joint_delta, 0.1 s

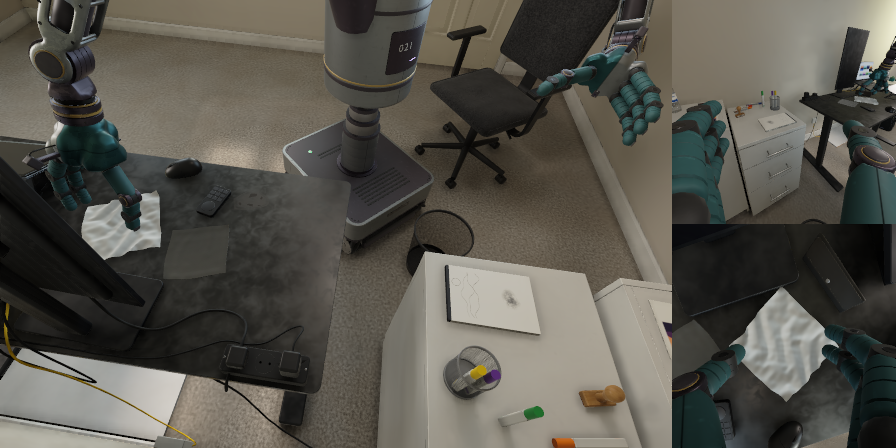R joints 63 47 -32 85 60 26 26, 164 -999 804, 11 -26 -96, -91 -43 1, 135, tips 0 -83 232, 37 80 235, 0 80 235, -37 164 207. L joints 39 63 16 92 58 64 -63, 721 93 994, 26 -96 -7, -97 -26 1, 202, tips 0 120 232, 37 -117 234, 0 -117 234, -37 -117 234. Torso joints 166. Camera 916 -891 1494, -45 38 -81, 60 80 4

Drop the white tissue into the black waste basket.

R502505503497502497498501t500500500i500500500m500500500r500500500
